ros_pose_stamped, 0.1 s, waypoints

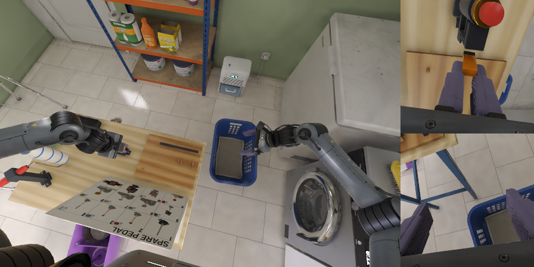R 497 -136 94, -3 65 -76, 99 -8 -11, 94. L 335 392 141, 17 0 -99, 99 0 17, 15. Base. Camera 214 13 845, 35 8 -93, 23 -97 0
right_pose: {position: {x: 0.4975, y: -0.1360, z: 0.0940}, orientation: {x: -0.701, y: -0.622, z: -0.219, w: 0.271}}
right_gripper: {position: 0.0940}
left_pose: {position: {x: 0.3354, y: 0.3923, z: 0.1413}, orientation: {x: 0.706, y: 0.703, z: 0.058, w: 0.061}}
left_gripper: {position: 0.0148}
base: {forward: 0.0000, left: 0.0000, turn_left: 0.000}

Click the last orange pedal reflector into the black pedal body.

right_pose: {position: {x: 0.4983, y: -0.1366, z: 0.0949}, orientation: {x: -0.701, y: -0.622, z: -0.219, w: 0.270}}
left_pose: {position: {x: 0.3346, y: 0.4021, z: 0.1329}, orientation: {x: 0.706, y: 0.703, z: 0.059, w: 0.060}}
left_gripper: {position: 0.0068}
base: {forward: 0.0001, left: -0.0001, turn_left: 0.000}
